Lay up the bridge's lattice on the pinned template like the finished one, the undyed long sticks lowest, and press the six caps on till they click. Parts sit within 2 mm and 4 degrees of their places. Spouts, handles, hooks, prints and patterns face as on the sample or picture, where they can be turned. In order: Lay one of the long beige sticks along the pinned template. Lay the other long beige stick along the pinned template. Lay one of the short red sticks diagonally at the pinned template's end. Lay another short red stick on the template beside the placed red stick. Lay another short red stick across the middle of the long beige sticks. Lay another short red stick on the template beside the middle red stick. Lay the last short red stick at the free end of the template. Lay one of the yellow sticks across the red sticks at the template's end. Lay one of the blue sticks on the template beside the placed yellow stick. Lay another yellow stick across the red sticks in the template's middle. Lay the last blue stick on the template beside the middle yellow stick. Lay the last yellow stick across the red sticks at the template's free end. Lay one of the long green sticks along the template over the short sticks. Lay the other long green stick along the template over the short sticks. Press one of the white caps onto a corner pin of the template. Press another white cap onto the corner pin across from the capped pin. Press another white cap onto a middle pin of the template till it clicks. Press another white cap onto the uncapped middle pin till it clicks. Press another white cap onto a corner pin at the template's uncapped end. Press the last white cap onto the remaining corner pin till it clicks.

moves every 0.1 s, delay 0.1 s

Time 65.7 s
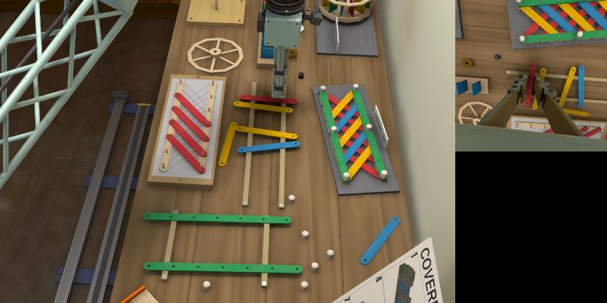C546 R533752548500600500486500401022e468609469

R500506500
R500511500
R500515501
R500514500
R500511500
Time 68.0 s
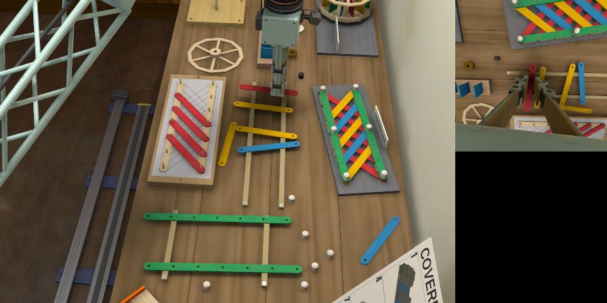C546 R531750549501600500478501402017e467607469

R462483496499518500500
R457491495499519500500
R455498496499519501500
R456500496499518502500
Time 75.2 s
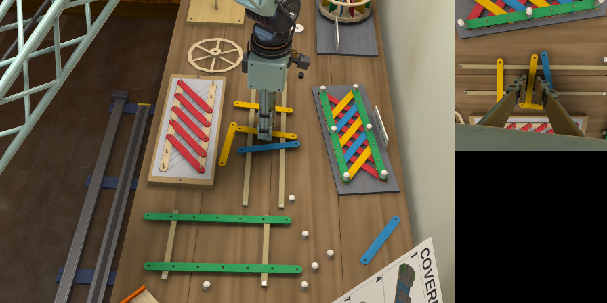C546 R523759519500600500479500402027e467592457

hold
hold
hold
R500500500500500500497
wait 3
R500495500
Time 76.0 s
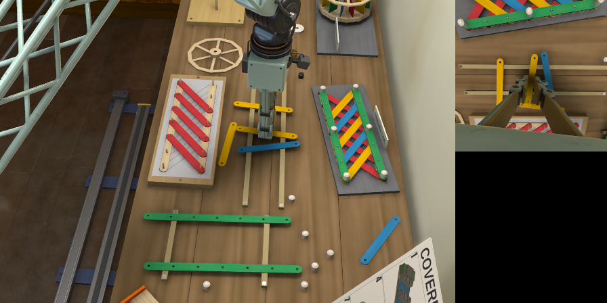C546 R523759519500600500479500402018e467592457

R500488500
R499477499500496500500
R496471498500490500500
R487470495500485500500
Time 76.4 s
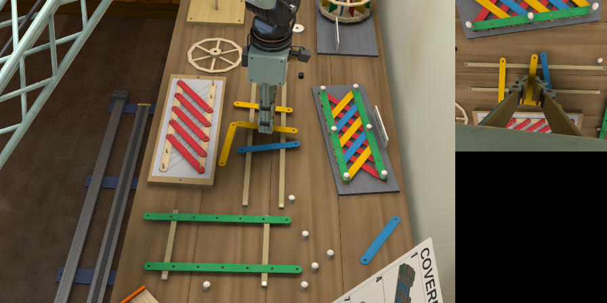C546 R523753519501600500482500402018e465589455

R477475491500482501500
R470484488500481501500
R466492486499481501500
R464497486499481500500
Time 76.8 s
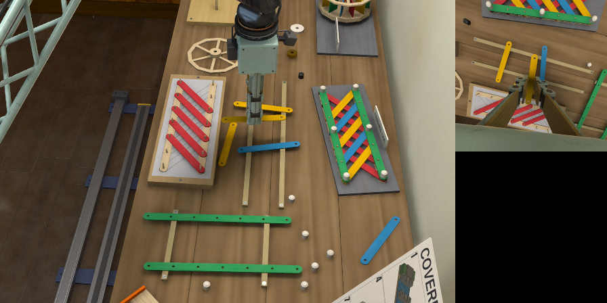C546 R513744515501600501508501400018e458578450

R464499486499481501500
R464500485499481501500
R465500486499481501500
R464500485499481501500
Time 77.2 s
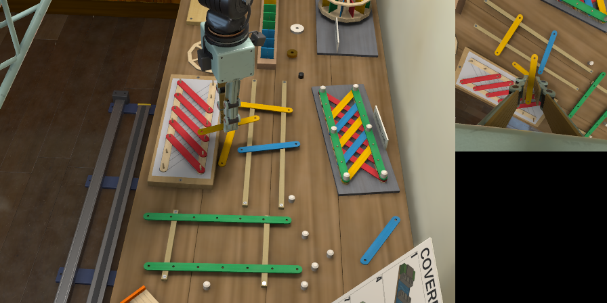C546 R498744509501600501535500406018e450570448

R465499485499481501500
R464502486499481502500
R465503486499482501500
R469509487499485501500
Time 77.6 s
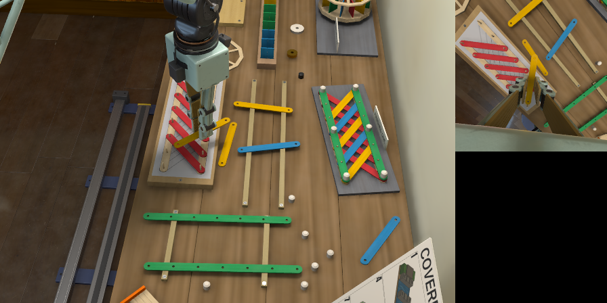C546 R483744503501600501560500420018e442564446

R474513490499489501500
R485515494499494502500
R495513497
hold
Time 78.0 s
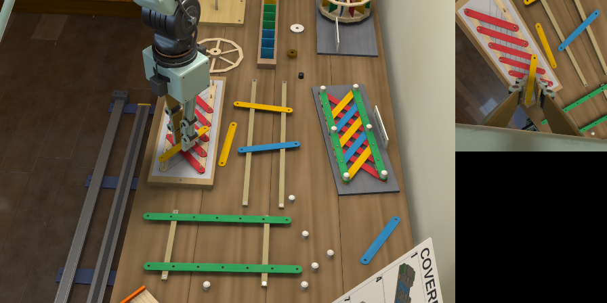C546 R474749500501600501570500429018e438564448

R500503500
hold
hold
R500501501
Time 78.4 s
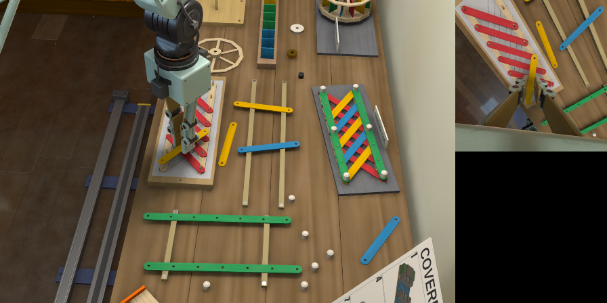C546 R474750499500600500570500429018e440565449

R500502501
R501504500
R501504500
R500505500
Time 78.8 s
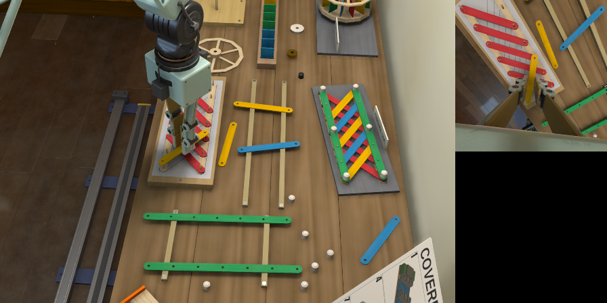C546 R474752500500600500570500429018e440566449

R500506500
R500507500
R500506500
R499505500
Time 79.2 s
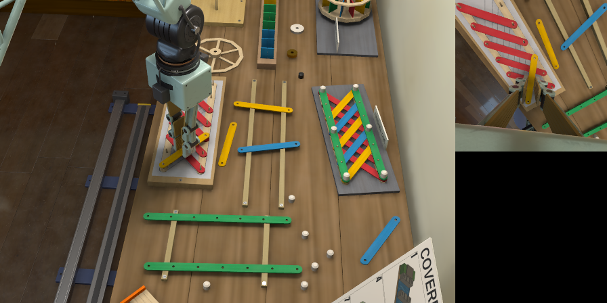C546 R474754500500600500570500429018e441567451

R500504500
hold
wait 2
R500500500500500500504
hold
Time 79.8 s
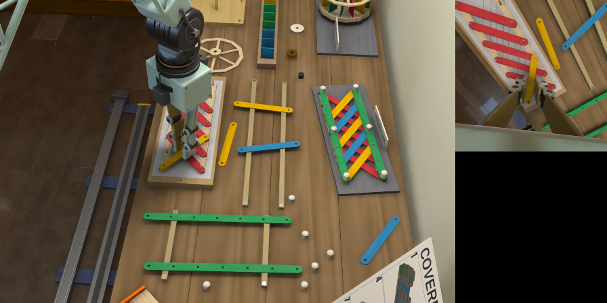C546 R474755500500600500570500429018e442568451

hold
hold
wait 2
R500495500
R501488500
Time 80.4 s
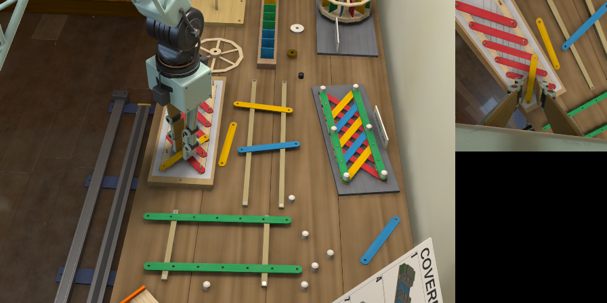C546 R474755500500600500570500429022e442568451

R505478500500502500500
R512473501500506500500
R528477504500511500500
R542486507500516500500
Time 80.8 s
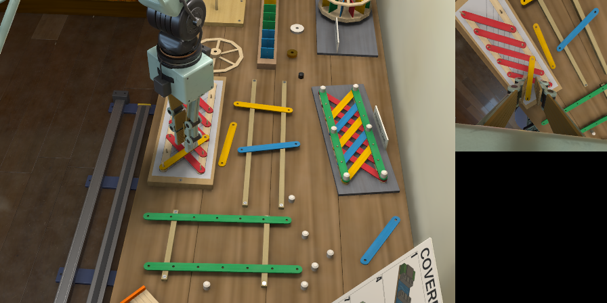C546 R477747500500600500567500426022e440564447

R551495508499518500500
R552498508499519500500
R553500508500519499500
R553502508501519499500
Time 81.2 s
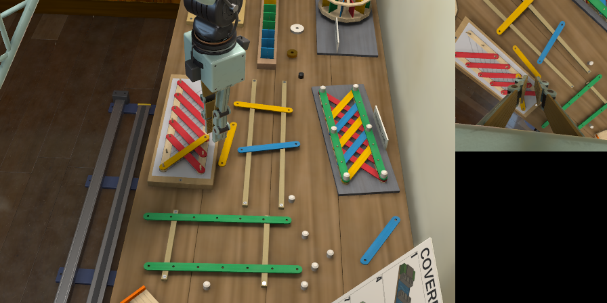C546 R495743503499600500547500412022e449567445

R552503507501519499500
R550507507500518498500
R539513506500514498500
R526518505501509498500
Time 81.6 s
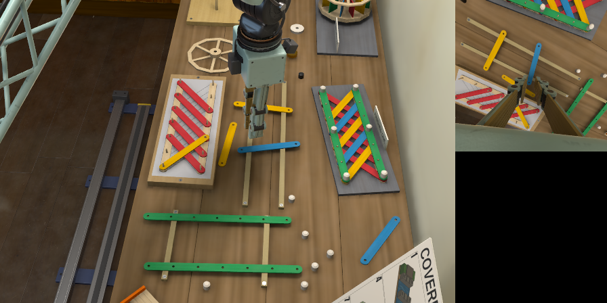C546 R517744505498600499522500402022e461576445

R514518502
R505515500
hold
R499503501500500498500
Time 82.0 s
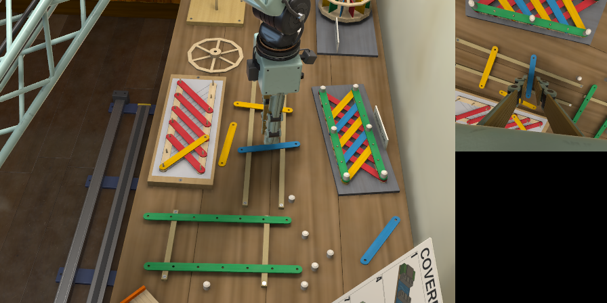C546 R524751506499600500514500401022e467583447

hold
hold
R500506500500500500505
R500511500
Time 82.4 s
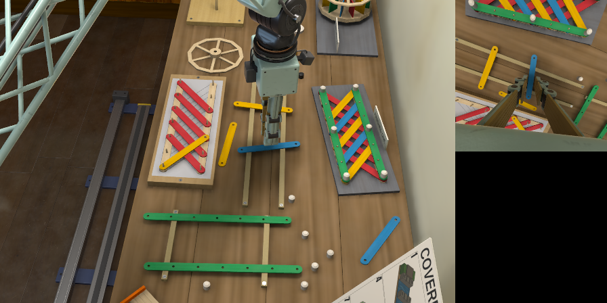C546 R524752507500600500514500401022e466583448

R500515500
R500514500
R500511500
R500509500
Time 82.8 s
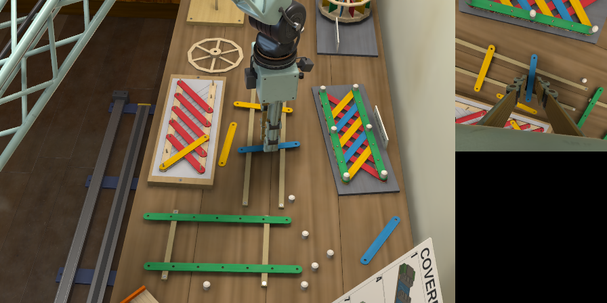C546 R524757507500600500514500401027e468586450

hold
hold
R500500500
hold
R500501500500500500489
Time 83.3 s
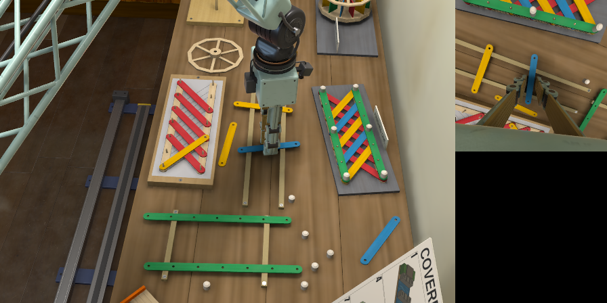C546 R524759507500600500514500401027e469587450

hold
hold
hold
hold
hold
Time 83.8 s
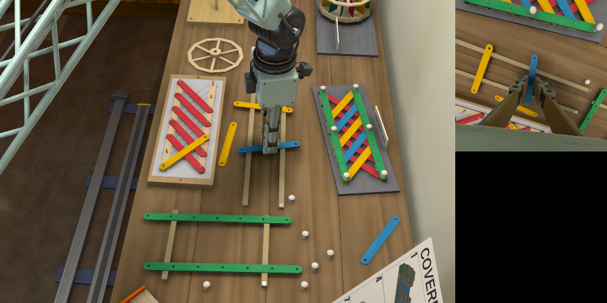C546 R524759507500600500514500401018e469587450

R500494500
R499488500
R498477500500497500500
R494469501500492500500
R480467502500487500500
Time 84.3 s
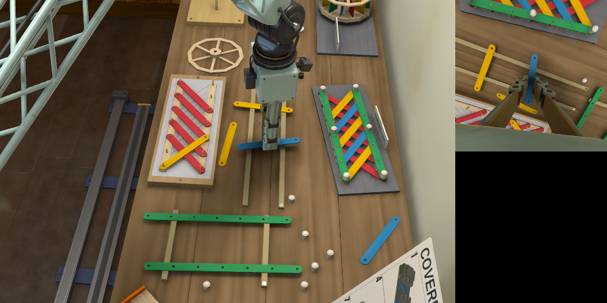C546 R524755507500600500515500401018e467584449

R463473504500484500500
R452485505499482500500
R448493505499482501500
R446500505499482501500
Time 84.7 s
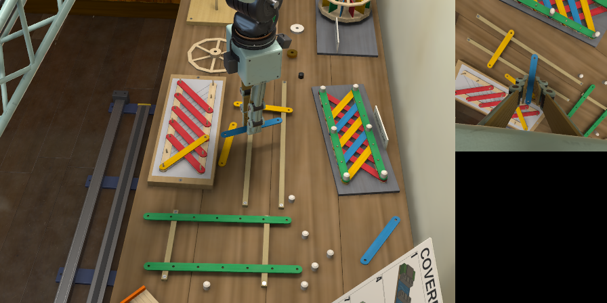C546 R511744508501600501536500407018e456573447

R446500505499482501500
R446502506499482501500
R450504506500483502500
R459510504500487502500
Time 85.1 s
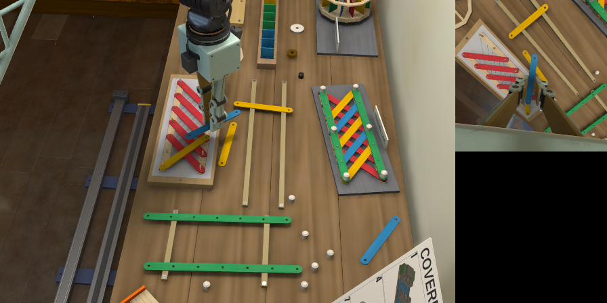C546 R489744511502600500559499419018e443568450

R471514502500491502500
R485516501
R495513500
R500507500
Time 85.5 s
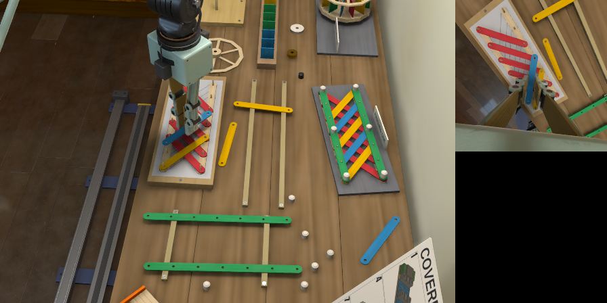C546 R475749512501600500570499429018e438568454

R500502501500500501500
hold
hold
R500502500
